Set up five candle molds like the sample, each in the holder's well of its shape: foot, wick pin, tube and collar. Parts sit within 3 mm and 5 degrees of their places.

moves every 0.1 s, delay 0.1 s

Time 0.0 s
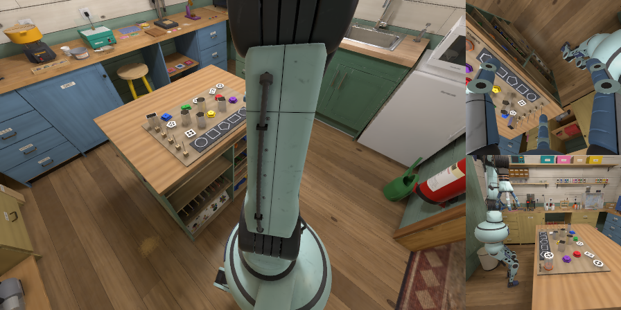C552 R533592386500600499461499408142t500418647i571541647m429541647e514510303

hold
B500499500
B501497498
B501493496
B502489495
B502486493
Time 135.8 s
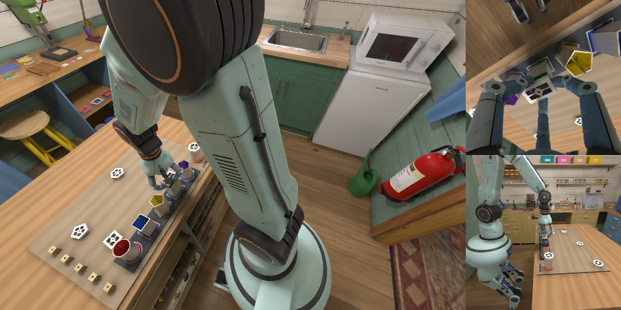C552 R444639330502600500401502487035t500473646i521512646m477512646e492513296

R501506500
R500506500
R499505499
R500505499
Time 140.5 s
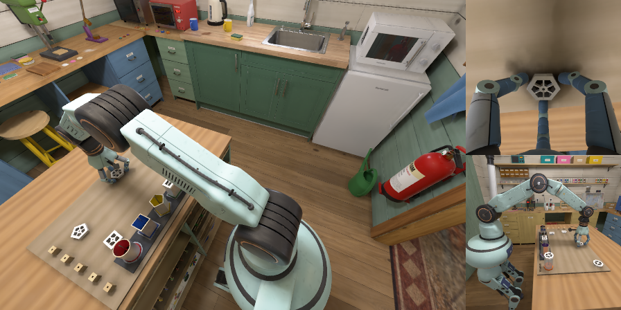C552 R378663353500600500412500452056t500464646i531518647m468518647e446559317

hold
Rt500504500i495497500m505497500
R500501500
Rt500504500
Rt500504500i495497500m505497500
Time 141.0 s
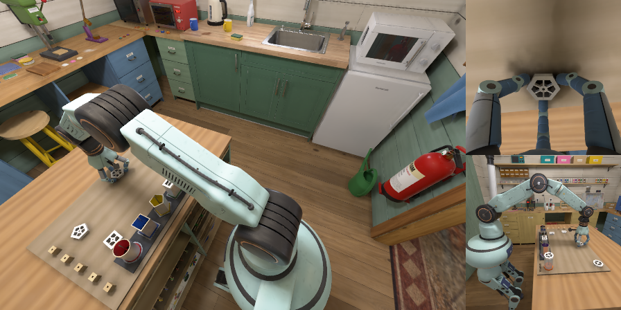C552 R378663353500600500412500452048t500467646i528516647m472516647e446559317

Rt500504500i495497500m505498500
R500498500t500500501i499499499m501499499
R501492500500499499500t500503499i495497498m505497498
R502484500500498500500t500507497i490495496m509495496
R509473499500495500500t500509497i488494496m512494496
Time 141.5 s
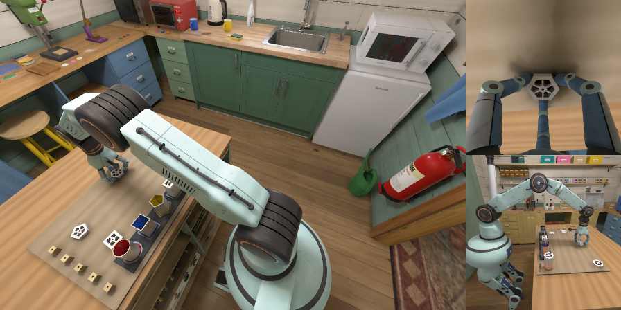C552 R378662353501600500413501452045t500468647i526515647m474515647e446558317

R518465499500493500500
R527461500500491500500
R534464500499489499500
R540468499499489499500
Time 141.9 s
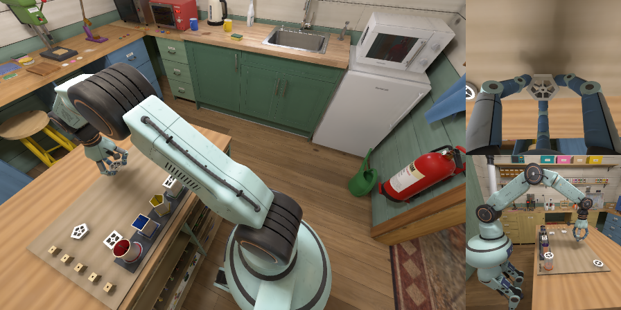C552 R385648352500600500418500443043t500470646i525515646m475514646e453546315

R543471499500489500500
R546474499500489500500
R548478499500489499500
R548481499500489499500
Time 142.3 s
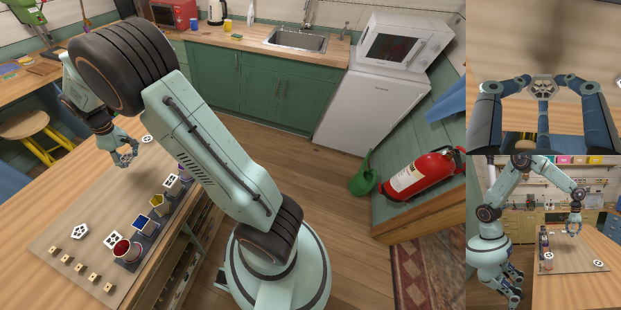C552 R404635352500600500429500430043t500470646i525515646m475514646e468530311

R549483499500489499500
R550486499500489499500
R550490499500489499500
R551494499500489499500
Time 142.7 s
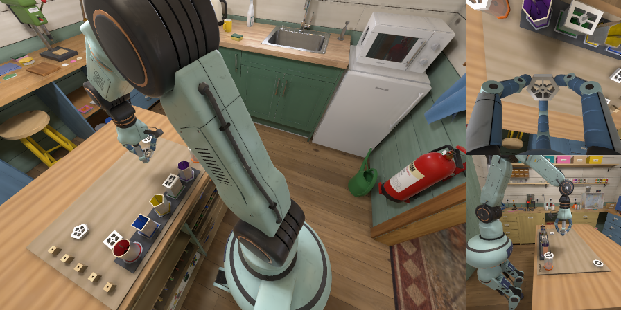C552 R425628351500600500441500419043t500470646i525515646m475514646e483519305

R550499499500490499500
R545507500499490499500
R538514500500491499500
R523517500500495499500
